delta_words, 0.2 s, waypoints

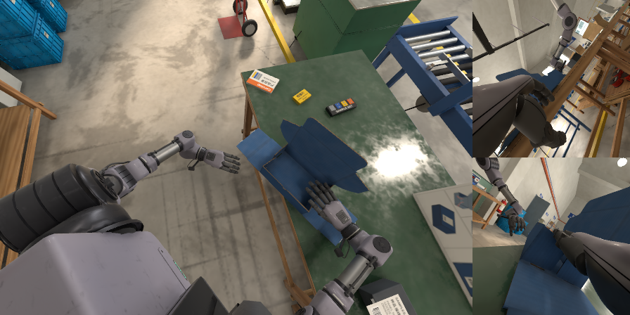R 316 768 92, -35 81 47, -41 -58 70, 27, tips 49 106 74, 30 143 97, 5 153 102, -20 144 97, -45 123 84. L -21 820 264, 74 66 -7, -57 69 44, 62, tips 15 -9 124, 24 -85 125, 5 -85 125, -14 -86 122, -36 -85 109. Base. Camera 1597, 0 93 36, 100 0 0

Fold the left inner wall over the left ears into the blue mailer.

R left 4 down 15 near 5 tipnear 3 tipleft 1 open 1t502499501i500500500m500500501r500500500l500498500 L right 27 down 43 away 35 tipaway 0 close 1t500499500i500499500m500500500r500502500l500501500 B500500500
